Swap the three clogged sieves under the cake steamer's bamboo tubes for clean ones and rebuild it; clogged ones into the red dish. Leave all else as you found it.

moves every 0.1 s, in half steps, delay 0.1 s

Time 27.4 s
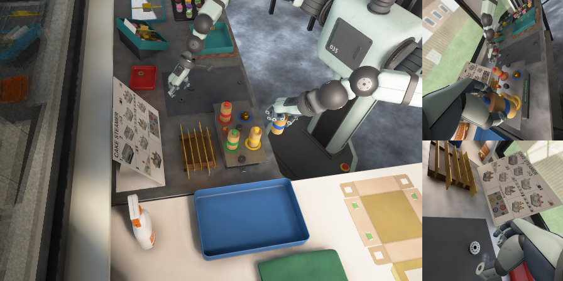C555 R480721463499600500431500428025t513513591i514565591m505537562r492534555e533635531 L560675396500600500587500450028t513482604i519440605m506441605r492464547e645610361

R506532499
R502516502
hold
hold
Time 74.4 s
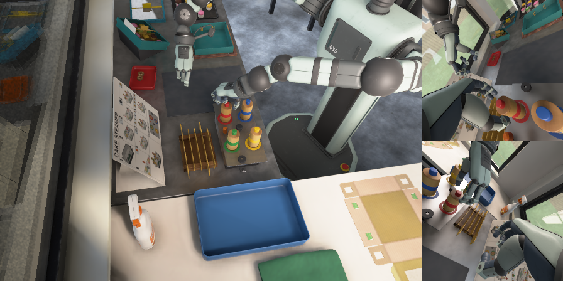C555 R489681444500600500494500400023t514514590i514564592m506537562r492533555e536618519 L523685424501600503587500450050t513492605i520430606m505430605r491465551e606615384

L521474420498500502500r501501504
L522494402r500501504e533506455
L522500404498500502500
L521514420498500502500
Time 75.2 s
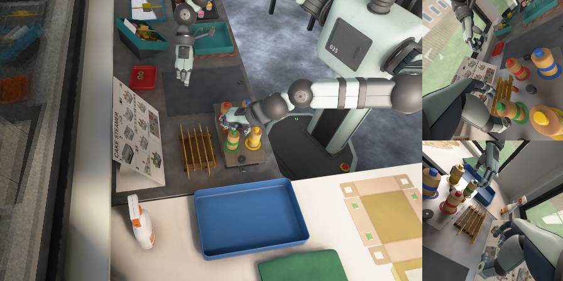C555 R490681444500600500494500400023t514514590i514564592m506537562r492533555e536618519 L528689397500600501587500450051t513493604i520429606m505429605r491466556e616617372

L502544500
L502524500
hold
hold
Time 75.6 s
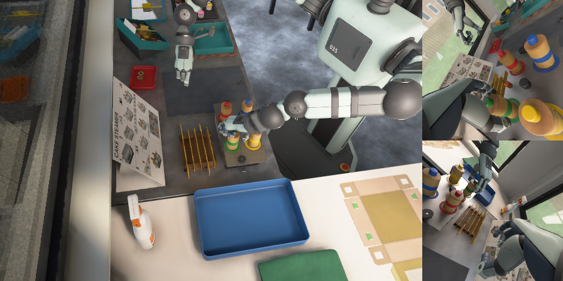C555 R490681444500600500494500400023t514514590i514564592m506537562r492533555e536618519 L528697397500600501587500450051t513493604i520429606m505429605r491466556e614622371

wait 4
L502502500498500500500t499496501i500502500m500504500
L500504500t499494501i500503500m500505500
L500508500t500495500i500503500m500505500
L500510498i500504500m500505500
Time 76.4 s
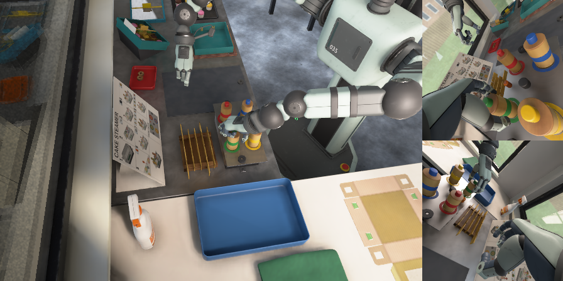C555 R490681444500600500494500400023t514514590i514564592m506537562r492533555e536618519 L528698397500600500587500450044t512489605i520431606m505433605r491466556e613622372

L502508498t500497500i500505500m500505500
Lt500496500i500505500m500505500
Lt500496500i500506500m500505500
L502500500t500495500i500507500m500505500
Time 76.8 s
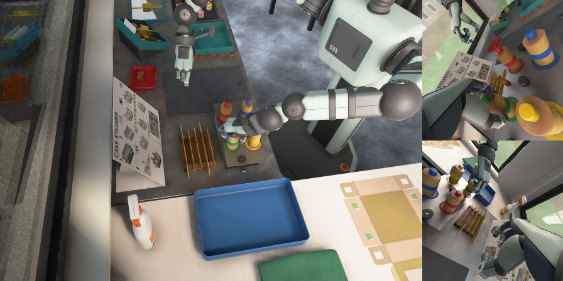C555 R489681444500600500494500400023t514514590i514564592m506537562r492533555e536618519 L528699397500600500587500450036t513485605i520436606m505438605r491466556e613623372

Lt500495500i500507500m500500499
Lt500494499i500504499m500503499
Lt501484496i499508498m500508497r500500498
Lt502475492i498512496m499513496
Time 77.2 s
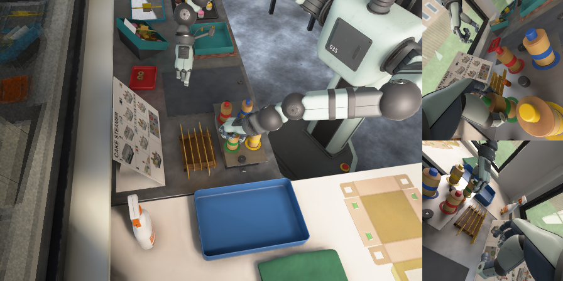C555 R490681444500600500494500400023t514514590i514564592m506537562r492533555e536618519 L528699397500600500587500450029t513482605i520440606m506440605r491466555e613623372

Lt502481495i499510497m499510497r500500497
L504494501i499511497
L504480501r500500498
L502462500t502481494r500500498
L502446500
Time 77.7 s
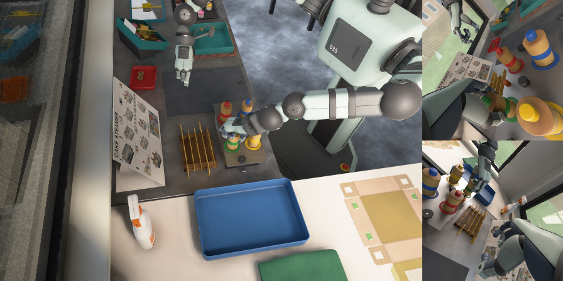C555 R489681444500600500494500400023t514514590i514564592m506537562r492533555e536618519 L528697397500600500587500450029t513482604i520440605m505441605r491466552e614621372

L504440501t502478493i498512497m500510496r500500498e508480503
L504442501t502477493i498513497m500511496r500499498e508482503
L502450500t502476493r500499498e505482507
L502470500r500499498e501490506
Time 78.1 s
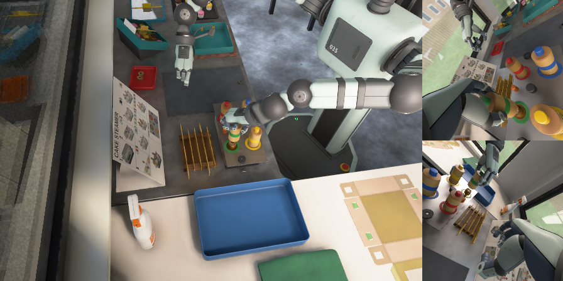C555 R490681444500600500494500400023t514514590i514564592m506537562r492533555e536618519 L528687397500600500587500450028t513482604i520440605m505441605r491466550e615617373

L502488500t502475492i499514496r500499498e497498504
Lm500512496e498502502
Lt502474492r500499499
hold
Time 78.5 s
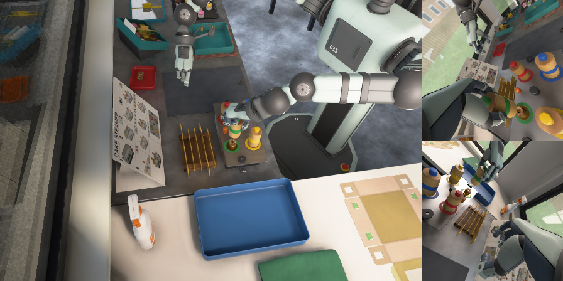C555 R489681444500600500494500400023t514514590i514564592m506537562r492533555e536618519 L528683397500600500587500450028t512482604i520440605m505441605r491464547e616615373

Lt503473491
R512498490500502500500 L504498487i498514496
R525502472500506500500 L510498459
R544504449500516500500 L515496430
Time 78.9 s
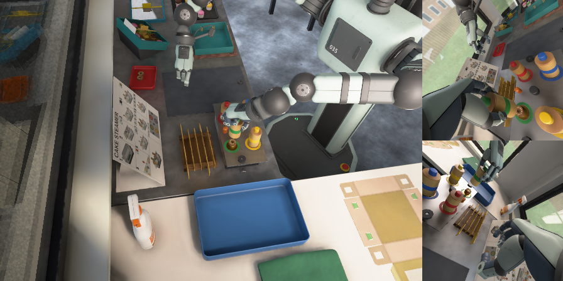C555 R491681442500600500492500400023t514514590i514564592m506537562r492533555e536618519 L528683395500600499587499450028t512482604i520440605m505441605r491464547e617616372

R558506429500528500500 L521496406
R566504419500534502500 L523496395
R568504417500536502500 L524496391
R568504417500536500500e506494434 L519496406
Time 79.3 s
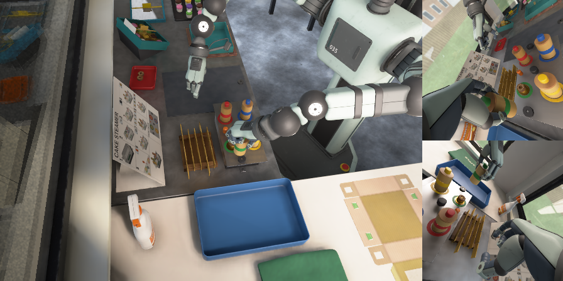C555 R503682427500600500473500404023t514514590i514564592m506537562r492533555e537615511 L532682375500600500587500450028t512482604i520440605m505441605r491464547e622617368

R570508417500536500500e511498421 L515496428
R567516421500536500500 L510498457
R565524422500538500500 L505498483
R560536426500538502500
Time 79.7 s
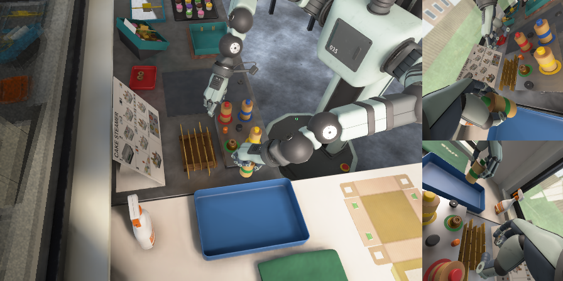C555 R515685412500600501451501413023t514514590i514564592m506537562r492533555e539615498 L534682362500600500587500450028t512482604i520440605m505441605r491464547e622619367

R555550433498536502500 L502498502
R544556451498530500500
R525554474500522500500
R510544492500514502500
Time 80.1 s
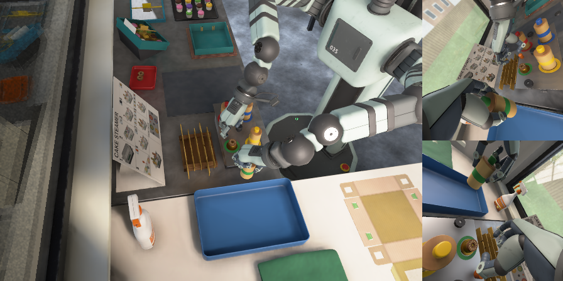C555 R527696396500600500429500430023t514514590i514564592m506537562r492533555e546620476 L534682361500600500587500450028t512482604i520440605m505441605r491464547e622619367

R502534500
R499522504
R499508504
hold
